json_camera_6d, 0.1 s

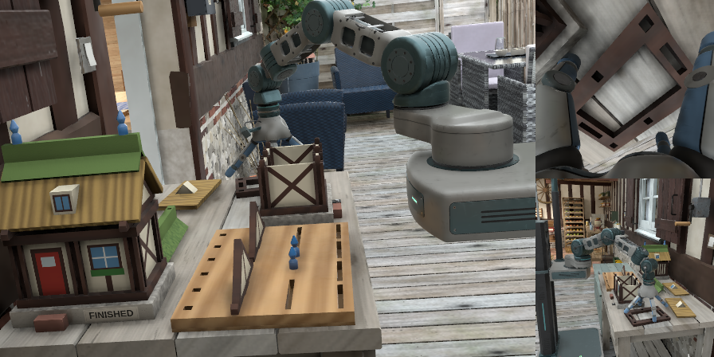R 20 -14 1703, 10 96 25, -6 -25 97, 160, tips 0 -93 157, 124 0 138, 0 93 157, -124 0 138. Base. Camera 460, -10 -96 -25
{"arm": {"position": [0.020, -0.014, 1.703], "rotation": [-0.993, 0.116, -0.032, -0.060, -0.249, 0.966], "gripper": 0.160, "thumb": [0.000, -0.093, 0.157], "index": [0.124, 0.000, 0.138], "middle": [0.000, 0.093, 0.157], "ring": [-0.124, 0.000, 0.138]}, "base": [0.000, 0.000, 0.000]}

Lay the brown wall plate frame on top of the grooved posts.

{"arm": {"position": [0.022, 0.002, 1.709], "rotation": [-0.993, 0.115, -0.032, -0.060, -0.251, 0.966], "gripper": 0.160, "thumb": [0.000, -0.093, 0.157], "index": [0.124, 0.000, 0.138], "middle": [0.000, 0.093, 0.157], "ring": [-0.123, 0.000, 0.139]}, "base": [0.000, 0.000, -0.001]}
